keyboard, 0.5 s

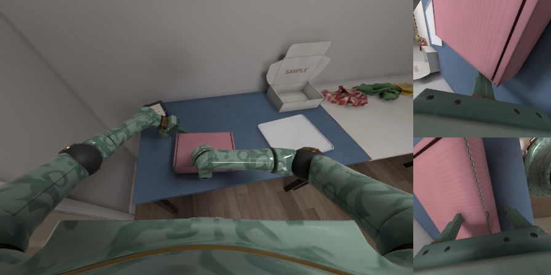R -5 577 258, 0 94 35, 0 35 -94, 92. L -114 589 451, 70 69 15, -70 71 -2, 0. Base. Head 0 55. Camera 653, 0 82 57, 100 0 0

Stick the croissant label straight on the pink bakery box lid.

R> d11 r75 w7 k1 x1 L> a45 r39 w4 i3 e1 j4 z15
